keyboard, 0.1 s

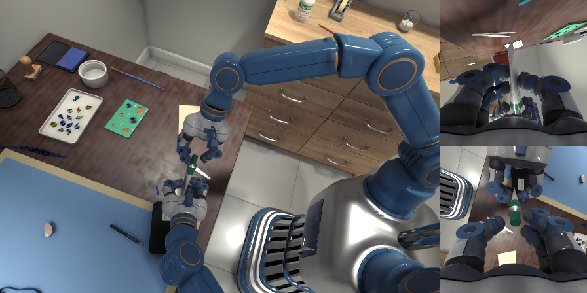R 25 594 298, -22 88 -42, -97 -22 5, 24, tips 0 -24 116, 15 23 117, -15 22 117. L 4 673 243, 0 43 90, -98 -20 9, 8, tips 0 16 109, 15 -13 109, -15 -16 110. Camera 783, 12 87 47, 99 -14 0

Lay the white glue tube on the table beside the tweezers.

R> d2 k3 e11 l5 L> x8
